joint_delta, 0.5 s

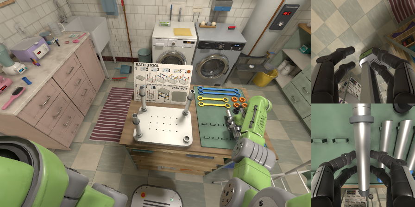R joints 27 18 46 25 35 -108 94, 551 -436 59, 1 1 -100, 5 -100 -1, 21, tips 18 -18 146, 18 19 146, -18 19 145, -18 -18 146. L joints 78 -20 76 55 58 -145 124, 162 588 157, -1 0 -100, 82 -58 -1, 34, tips 18 25 147, 18 -25 147, -18 -25 147, -18 25 147. Torso joints 805. Base. Head 8 52. Camera 108 10 805, 61 8 -79, 14 -99 0

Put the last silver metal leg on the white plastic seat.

R577386646518870341334485t500521490i500471486m500472487r500529486 L500501500499500500500500m500500500r500500500
